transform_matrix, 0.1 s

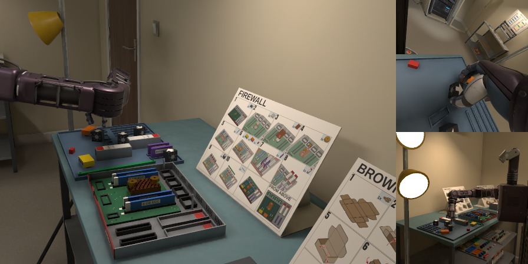R 442 -117 87, 0 0 -100, -17 98 0, 47, tips 13 9 105, 20 69 106, 5 70 105, -9 34 55, -18 33 50. Base. Camera -373 -1228 554, 74 58 -34, 63 -78 4
matrix: -0.985 -0.173 -0.003 0.442 -0.173 0.985 -0.004 -0.117 0.004 -0.003 -1.000 0.087; gripper: 0.047; thumb: 0.013 0.009 0.105; index: 0.020 0.069 0.106; middle: 0.005 0.070 0.105; ring: -0.009 0.034 0.055; little: -0.018 0.033 0.050
base: 0.000 0.000 0.000

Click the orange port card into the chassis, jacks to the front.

matrix: -0.961 -0.275 -0.003 0.460 -0.275 0.961 -0.003 -0.064 0.004 -0.002 -1.000 0.083; middle: 0.005 0.070 0.106; little: -0.017 0.033 0.050
